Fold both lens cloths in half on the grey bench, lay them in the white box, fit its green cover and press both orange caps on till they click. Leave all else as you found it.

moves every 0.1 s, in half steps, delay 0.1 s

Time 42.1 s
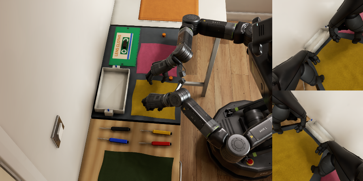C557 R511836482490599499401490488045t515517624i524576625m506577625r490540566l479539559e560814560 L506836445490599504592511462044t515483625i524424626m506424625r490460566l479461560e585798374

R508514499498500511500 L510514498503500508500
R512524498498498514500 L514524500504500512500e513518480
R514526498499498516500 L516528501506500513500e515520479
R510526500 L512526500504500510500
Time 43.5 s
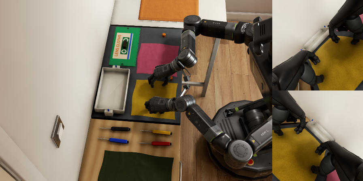C557 R513842482479598497403479487044t515517624i524576625m506577625r490540566l479539559e562819563 L509843445482598508590520462043t515482624i524424626m506424625r490460566l479461560e588803369

R482502503 L482502501
R472502505 L472502503
R464502506 L466502504
R464502506t500506500 L464504506t499495499
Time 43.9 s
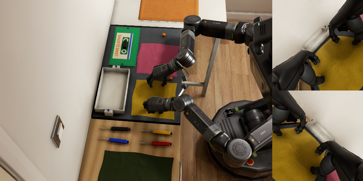C557 R512842482480598497403480487048t515514625i524576625m506577625r490540566l479539559e562819562 L507842445482598508591519462048t516487625i524424626m506424625r490460566l479461560e587803371

R467504508t500507500 L466504504t499494499
R475504506501500494500 L476504504497500494500t499492499
R484506503502500486500t499508499 L486504502496500487500t499492499
R492506501501500484500t498508499 L494504501493502485500
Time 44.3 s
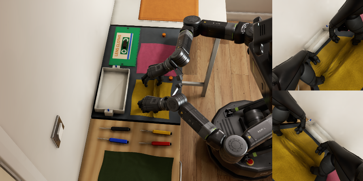C557 R505842483482598497403482487047t516514625i524576625m506577625r490540566l479539559e561818561 L500843446484598507591518462046t516485624i524424626m506424625r490460566l479461560e584803376

R500504500502500488500t499504499i500497500m500497500 L500502500494500489500t499496500i500504500m500503500
R504502501t499500500i500495500m500495500 L506500499497500494500t500495501i500506500m500505500
R509500503i500495500m500495500 L508500497
R511500502i500495500m500495500 L510500496i500506500m500505500
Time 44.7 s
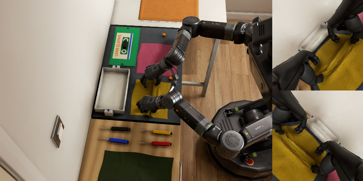C557 R504843483492600498401491487041t515518624i524574625m506574625r490540566l479539559e560817559 L500844446493600503592508462039t515480624i524427626m506426625r490460566l479461560e582801379

R511500502500500502500i500495500m500495500 L510500496500500502500t500496500i500506500m500505500
R510502500i500495500m500495500 L512502496t500496500i500506500m500505500
R512502500500500502500i500495500m500495500 L512502496500500502500t500496500i500506500m500505500
R512502500500500502500i500495500m500495500 L512502496t500497500i500506500m500505500
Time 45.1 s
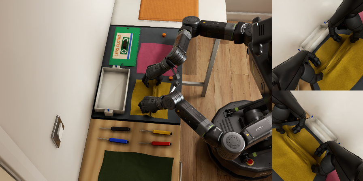C557 R505843484491600498401490487034t515520624i524568625m506569625r490540566l479539559e561818560 L501843445492600503592508461028t515475624i524433626m506432625r490460566l479461560e583801378

R512502502500500502500i500495500m500495500 L510502496500500502500t500497500i500506500m500505500
R512502502i500495500m500495500 L510502496t500497501i500506500m500505500
R512504502i500495500m500495500 L510502496i500506500m500505500e505498493
R510504500i500495500m500495500 L510502496t500498501i500507500m500505500e503498493
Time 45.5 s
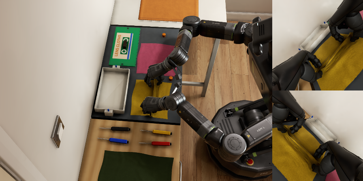C557 R507843484489599498401489487025t515522624i524561625m506562625r490540566l479539559e561818561 L503844445491600504592510461013t515468624i524441626m506438625r490460566l479461560e584802376

R510504500i500495500m500495500e501496504 L510502496t500496500i500507499m500505500e503500493
R510504500i500494500m500495500 L508502497t500497500i500507499m500505500e501502496
Ri500494500m500494500 Lt500497500i499507498m500505499
R506502501502500498500i500494500m500494500 L504500499500500498500t500497501m500505500
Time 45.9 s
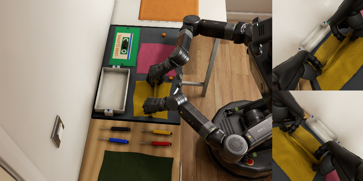C557 R509843484489599498401489487017t515523623i524556626m506556626r490540566l479539559e561817562 L504844444491600504592510461001t515462624i524447626m506444626r490460566l479461560e585801375

R504502499501500496500i500494499m500494500 L502500500499500496500t500497500m500505499
R502502500i500495499m500494500 Lt500501500i499502500m500505500
R502500500499500496500t500506500i499496499m500497498 L502500500m500507499
R500492500t501514498i498494498m499495497r500500498l500500498 L500492500498500498500t500494498i499503499m500503498
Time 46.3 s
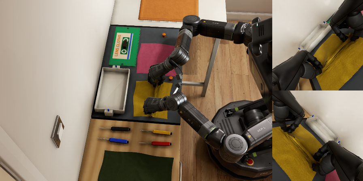C557 R509844484491600499401491487010t515523624i524549625m506549626r490540566l479539559e561817561 L504844444492600504592508461000t515461625i524449626m506447626r490460566l479461560e584800375

R498480500t501520496i497492497m499493496r500500497l501500497 L498482500497500496500t501486496i498505498m500505496r500500498l500499498
R494462499t501517496i497492497m499493497 L494462503t502480494i497508497m499507495r500500497l501500497
R492448499t501514496m499493497r500500497l501501497 L492448503t502480493i497509496m499508495
R494456499502500500500r500500497 L494454503r500500497l501500497
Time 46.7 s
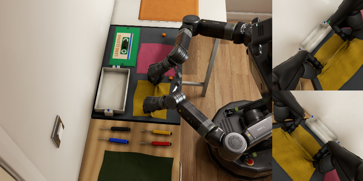C557 R508840484492600498401492487000t516532623i523545624m506545624r490540563l479539557e560816561 L503841444494600502592506461000t515460624i524449626m506448626r490460565l479461558e584799376

R496468499l500500498 L496468503r500500497
R500486498r500500497l500500498 Ll500500498
Rl500500498 L500492500r500500497l500500498
R502498500r500501497l500501498 Ll500500498
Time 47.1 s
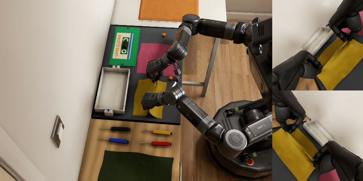C557 R507834484493600499401493487000t516533623i522546624m504543623r490540561l479540555e559812559 L502834445494600502592506461000t514459624i524449626m506448626r490460562l479461555e583796378

Rl500501498 Lr500500497l500499498
Lr500499497l500499498
Rr500501499l500501499
R498494500l500501499 L498494498l500499499
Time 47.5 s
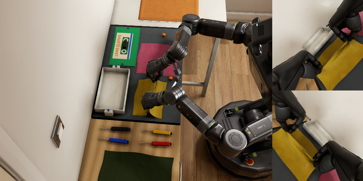C557 R507834484493600499401492487000t516533623i522546624m504543623r490540558l479541552e559812559 L502834445494600502592506461000t514459624i524449626m506448626r490460559l479460553e583796378

R490486502r499501499 L490486500502500502500r499499499l500499499
R476470504498500502500r499501499 L476472504503500504500
R461454507499500506500 L460454505503500506500r499499499l500499499
R449442508499500506500r500502499e494468487 L446442507503500508500r500498499
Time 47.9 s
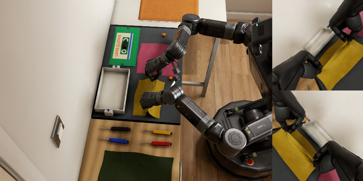C557 R504831484492600499401492487000t516533623i522546624m504543623r490541556l478542551e559811558 L500831445493600503592508462000t514459624i524449626m506448626r490459557l478459551e582795380

R441434510499500506500 L439436508503500508500
R439440508499500506500 L439442508503500508500
R442454507499500508500 L442454507501500508500
R460484505498500511500 L460484503504500510500
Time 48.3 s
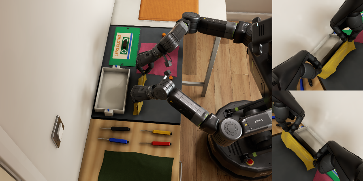C557 R493820486488599498402488487000t516533623i522546624m504543623r490543556l478542551e557804555 L487820447489599506591513462000t514459624i524449626m506448626r490457556l478458551e578791390

R488520502498500512500 L488520500504500512500e499516494
R520546499498500514500 L517546495504498512500e513528453
R542548495498500512500 L541548493504500512500e522528436
R556544493499500508500 L555544491506500509500
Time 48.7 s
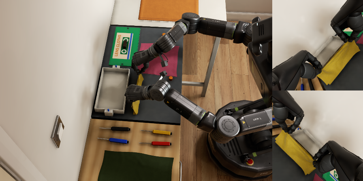C557 R488822487481598497403480487000t516533623i522546624m504543623r490543556l478542551e558807556 L483822447482598507590519462000t514459624i524449626m506448626r490457556l478458551e578793390

R559538490501500506500 L561538492
R561540490 L563540492
R560540492 L560540492500500500500
R556540493e509520515 L555542491
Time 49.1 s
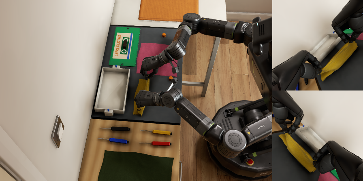C557 R499831485476597497404475487000t516533623i522546624m504543623r490543556l478542551e561813561 L494831446478597510590524463000t514459624i524449626m506448626r490457556l478458551e583798377

R552542493e508520513 L552544493
R545540492t500511497i499495498m501498498r500500501l500500501e508520509 L545540492t502485494i498507497m500507496r500500501l500500501
R534530496t500504499i501507501m502508501r500500503 L536530494t501497497i500497499m500498498r500501502l501502504
R524518498t499495501i502518502m501519502r500498507l501498505 L524518496t501511500i500486500m500488500r500502505l501502506
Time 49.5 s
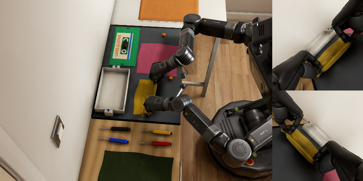C557 R509838484476597497404476487000t516533623i522546624m504543623r490543556l478542551e562817564 L503839445477597510590525463000t514459624i524449626m506448626r490457556l478458551e588802370

R516508497t499492501i502520501m501518501r500497508l501497507 L516508499t500516500i500485501m500485500r500502508l501502507
R516502497500500498500t499491501i500518499m501519501 L514500500500500498500t500517501i500484500m500486501r500502507
R522498496499500496500m501511501l500499504 L520498497497500496500t500509500i500492500m500493500l500501503
R526496496501500494500i499504500m501506501r500500502 L526496496497500494500t500503500i500497499m500498500r500500502
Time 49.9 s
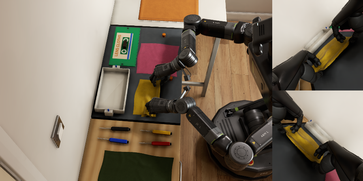C557 R513842483476597497404476488021t515527624i524564625m506563625r490540564l479539558e563819564 L508842444478597510590524463023t515472624i524435626m506434625r490459564l479461558e590804368

R528496495501500492500 L530496497497500492500r500500501e505486493
R526498496501500492500 L526498498497500492500r500500501
R520498497501500494500 L520498499497500494500
R512498498 L512498498
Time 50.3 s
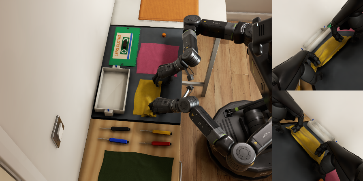C557 R519842483481598497403481488028t515525624i523568625m506569625r490540566l478539559e563819563 L513842443482598508591519462029t515475624i524432625m506431625r490460566l478461559e591801366

hold
hold
hold
R500484500501500494500 L500486502499502494500
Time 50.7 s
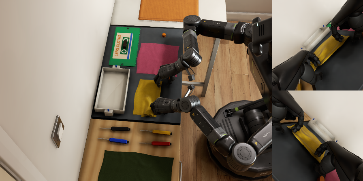C557 R520842482482598497402482488028t515525624i523568625m506569625r490540566l478539559e562819563 L515842443484598507591518462029t515475624i524432625m506431625r490460566l478461559e591801366

R496470501502500489500 L497472505496502488500
R478460502501500492500 L481460507
R458464503500500498500t500497500i500504500m500503500 L462462512498500500500t500504500i500496500m500496500
R432474503498500512500t500495500i500505500m500505500e495486497 L434474515504500513500t500505500i500495500m500495500
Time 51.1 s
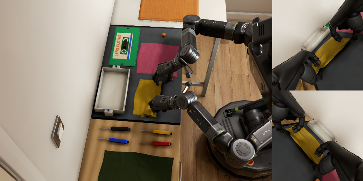C557 R517837482488599498402487487028t515525624i523568625m507569625r490540566l478539559e561816561 L512837444489599505591512461029t515475624i524432625m506431625r490460566l478461559e589798369

R415488504498500525500e500498502 L420490519510500523500
R432512503498500525500 L438514514510500521500
R460528503499500516500 L463528510506500513500
R486534502 L486534502503498508500
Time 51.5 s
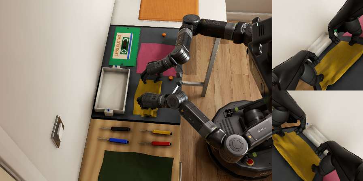C557 R502836483475597497404475487038t515520624i523573625m507573626r490540566l478539559e561815561 L498837447477597510589525462038t515480624i524427625m506427625r490460566l478461559e585800375

R498528500 L496530501
R502518500 L502516500500500502500
L504508499
R506500499 L510500498
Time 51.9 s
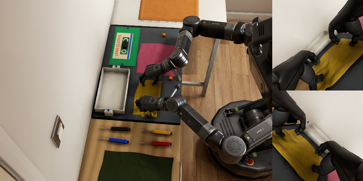C557 R501842483473596497405473488038t515520624i523573625m507573626r490540566l478539559e562819562 L497842447475596511589527463038t515480624i524427625m506427625r490460566l478461559e584804375

R512498498 L518498497e505494493
R516498497 L524498498
R516496497 L526498496
R516498497 L528500495
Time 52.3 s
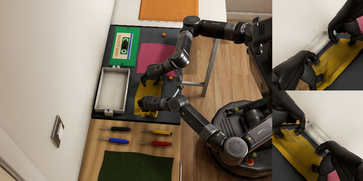C557 R503842483473596497405473488038t515520624i523573625m507573626r490540566l478539559e562819562 L500842447475596511589527463038t515479624i524427625m506427625r490460566l478461559e586804373

R516496497 L526496496
R512490498 L520490497
R508484499 L514484500
R504486499
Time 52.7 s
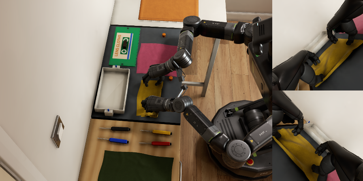C557 R505841483473596497404473488038t515520624i523573625m507573626r490540566l478539559e562819562 L504842446475596511589527463038t515480624i524427625m506427625r490460566l478461559e588804370

hold
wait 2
L502496500
hold
hold
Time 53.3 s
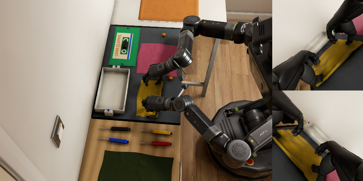C557 R505840483473596497405473488038t515520624i523573625m507573626r490540566l478539559e562819562 L504840446475596511589527463038t515480624i524427625m506427625r490460566l478461559e588803370

L500496498
hold
L502496500
hold
hold
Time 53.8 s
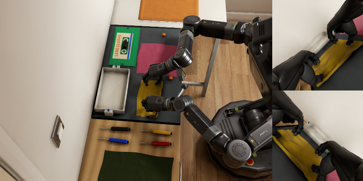C557 R505840483473596497405473488038t515520624i523573625m507573626r490540566l478539559e562819562 L504840446475596511589527463038t515480624i524427625m506427625r490460566l478461559e588803370

R498494500 L494496501
R494492501 L486492502
R486486500 L474486504
R480484501498500502500 L464486506
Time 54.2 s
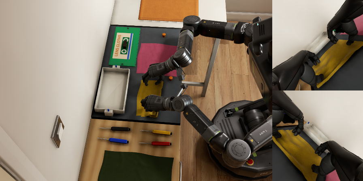C557 R505840483473596497405473488038t515520624i523573625m507573626r490540566l478539559e562818562 L503840446475596511589527463038t515480624i524427625m506427625r490460566l478461559e587803371

R476494504 L464496506
R478510504 L470512505
R486520502 L484520503500498502500
R496518499 L494518501
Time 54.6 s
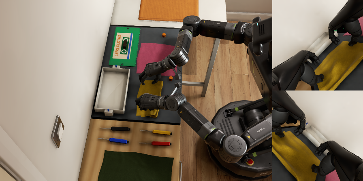C557 R500839483473596496405472488038t515520624i523573625m507573626r490540566l478539559e562818562 L496839448475596511589527462038t515480624i524427625m506427625r490460566l478461559e584803376

R500510500 L502510500
R504502501
R510498500e498494502 L512498498
R516498497 L520498497e504494489
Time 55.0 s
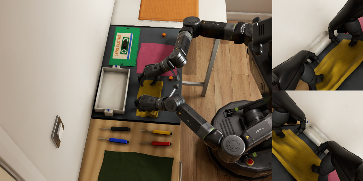C557 R499842483472596496405472488038t515520624i523573625m507573626r490540566l478539559e562820562 L495842448474596511589528463038t515480624i524427625m506427625r490460566l478461559e584805376

R522498496t500500501 L524498496
R524496496 L526496496t500501501
R524498496t500499501 L526498496
R522498496 L524498496
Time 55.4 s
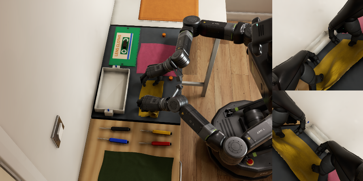C557 R503842483472596496405472488037t515521624i523573625m507573626r490540566l478539559e562819563 L499842447474596511589528463038t515479624i524427625m506427625r490460566l478461559e585804373

R514498498 L516498499
R506496499t500498500 L508496499
R502488500 L502488500
R502482500t500498500 L502482500
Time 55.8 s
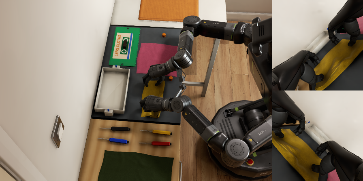C557 R505842482472596496405472488037t515521625i523573625m507573626r490540566l478539559e562820563 L502842447474596511589528463038t515479625i524427625m506427625r490460566l478461559e587804371

R502482500 L502484500
Rt500501500
R502496500t500501500 L502496500
hold
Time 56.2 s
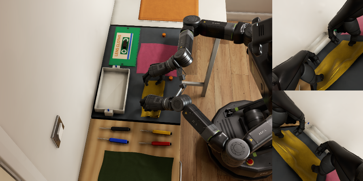C557 R505839482472596496405472488039t515520625i523573625m507573626r490540566l478539559e562819562 L502840447474596511589528463038t515480625i524427625m506427625r490460566l478461559e587803371

hold
R502488500 L502486500
R502474500 L500472500
R502452500 L500450500498502500500
R502438500 L500436500
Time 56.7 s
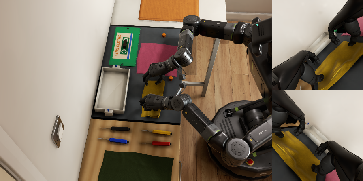C557 R505837482472596496405472488038t515520625i523573625m507573626r490540566l478539559e562818562 L502837447474596511589528463038t515480625i524427625m506427625r490460566l478461559e587802371

R502434500e490462489 L502434500e499464506
R502444500502500498500 L502444500
R502466500 L502466500
R502486500
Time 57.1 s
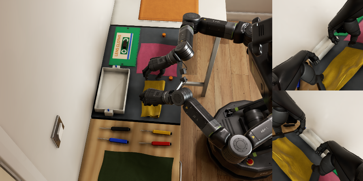C557 R505826482473596496405472488038t515520625i523573625m507573626r490540566l478539559e560811561 L502826447475596510588527462038t515480625i524427625m506427625r490460566l478461559e586795372

hold
hold
R502496500
hold
hold
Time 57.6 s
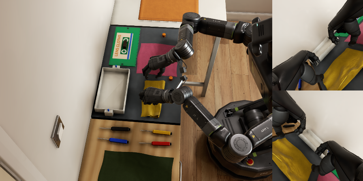C557 R505824482473596497404473488038t515520625i523573625m507573626r490540566l478539559e560810560 L501824447475596510588527462038t515480625i524427625m506427625r490460566l478461559e586795373

hold
L502500500
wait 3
B501500499
B507503491
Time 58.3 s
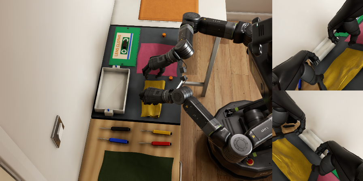C557 R505824482473596497404473488038t515520625i523573625m507573626r490540566l478539559e560810560 L501824447475596510588527462038t515480625i524427625m506427625r490460566l478461559e586795373

B519508476
B533512459
R495504497500500500500 B545515445
B551517439
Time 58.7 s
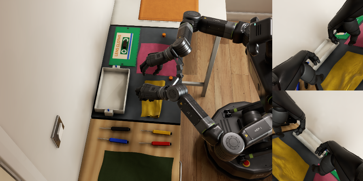C557 R502824487473596498404473492038t515520625i523573625m507573626r490540566l478539559e559810563 L497824452475596511587528458038t515480625i524427625m506427625r490460566l478461559e574795374

B551518438
B545516445
B534512457
R508492501 B521507473
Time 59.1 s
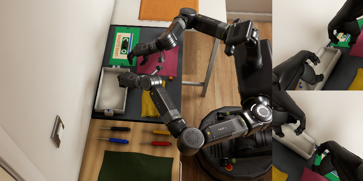C557 R484825507473596503404473510038t515520625i523573625m507573626r490540566l478539559e556811571 L473825473478596516578527443038t515480625i524427625m506427625r490460566l478461559e539795382

hold
hold
hold
hold
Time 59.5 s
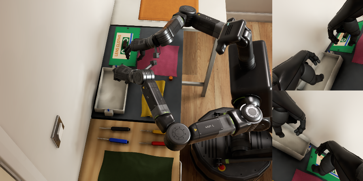C557 R482824513473596504405473514038t515520625i523573625m507573626r490540566l478539559e556810573 L469824480478596517575527439038t515480625i524427625m506427625r490460566l478461559e530794385

hold
hold
hold
hold
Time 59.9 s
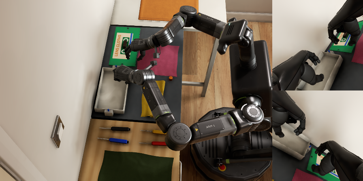C557 R482825513473596504405473514038t515520625i523573625m507573626r490540566l478539559e556811573 L468825480479596517575527440038t515480625i524427625m506427625r490460566l478461559e530795385

hold
hold
R510498509500498498500t500499500i500501500m500501500 L511498506500498500500t500501499i500499500m500499500
R521500519500496498500t500497500i500503500m500503500 L527500516498496498500t500503499i500497500m500497500
